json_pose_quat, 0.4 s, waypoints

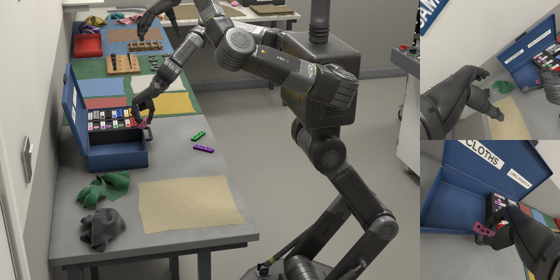R 556 -256 967, -1 0 -100, 91 -41 -1, 17, tips 15 29 124, 24 61 126, 6 61 125, -10 42 56, -22 42 51. L 499 -74 1337, 0 0 -100, -100 0 0, 96, tips 15 12 123, 21 -106 124, 4 -106 125, -13 -107 122, -28 -104 102. Base. Camera 680 1652 1808, -17 -88 -44, -98 20 -1
{"right": {"position": [0.556, -0.256, 0.967], "rotation": [0.002, -0.839, -0.543, 0.006], "gripper": 0.017, "thumb": [0.015, 0.029, 0.124], "index": [0.024, 0.061, 0.126], "middle": [0.006, 0.061, 0.125], "ring": [-0.010, 0.042, 0.056], "little": [-0.022, 0.042, 0.051]}, "left": {"position": [0.499, -0.074, 1.337], "rotation": [0.001, -0.707, 0.707, 0.000], "gripper": 0.096, "thumb": [0.015, 0.012, 0.123], "index": [0.021, -0.106, 0.124], "middle": [0.004, -0.106, 0.125], "ring": [-0.013, -0.107, 0.122], "little": [-0.028, -0.104, 0.102]}, "base": [0.000, 0.000, 0.000]}

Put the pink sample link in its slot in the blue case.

{"right": {"position": [0.677, -0.346, 0.966], "rotation": [0.002, -0.740, -0.673, 0.004], "gripper": 0.002, "thumb": [0.017, 0.046, 0.119], "index": [0.023, 0.051, 0.122], "middle": [0.006, 0.053, 0.122], "ring": [-0.011, 0.042, 0.057], "little": [-0.021, 0.041, 0.052]}, "left": {"position": [0.500, -0.074, 1.337]}}
